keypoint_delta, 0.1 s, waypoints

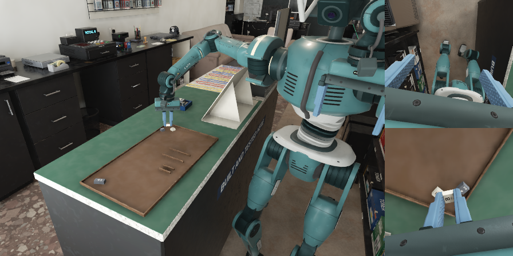R -103 543 1049, 0 100 0, -99 0 -15, 17. L 339 238 495, 0 100 0, -72 0 70, 110. Base. Camera 1440, 1 48 88, 100 -2 0

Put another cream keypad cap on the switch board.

R516486631492500491508500507 L500500500 B500500500
